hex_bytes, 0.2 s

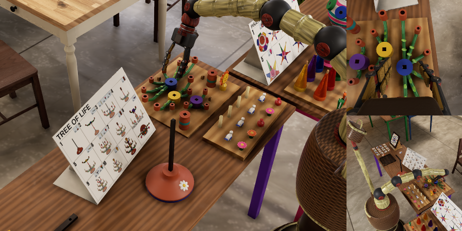R 46 1287 1638, -29 88 -37, -79 0 61, 66. Base. Camera 1387, 3 69 72, 100 -4 0

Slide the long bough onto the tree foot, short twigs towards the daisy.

7528039098008008007E9800800800
